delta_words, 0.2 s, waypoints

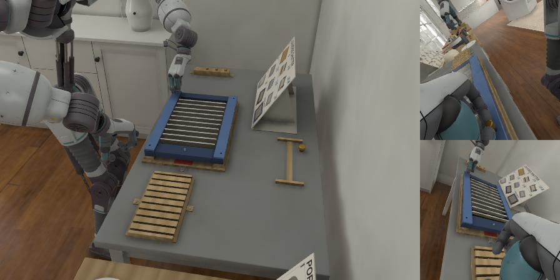R -271 745 933, 0 100 0, 61 0 79, 29, tips 24 24 134, 24 93 136, 9 55 93. L -151 872 1567, -1 100 -7, 18 7 98, 1, tips 25 -42 132, 27 -71 135, 9 -56 78. Base. Camera 1736, 0 59 81, 100 0 0

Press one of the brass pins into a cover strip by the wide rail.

R right 0 open 1t500500500i500501500m500500499 L down 2 close 1t501493498i501508496m500500500 B500500500
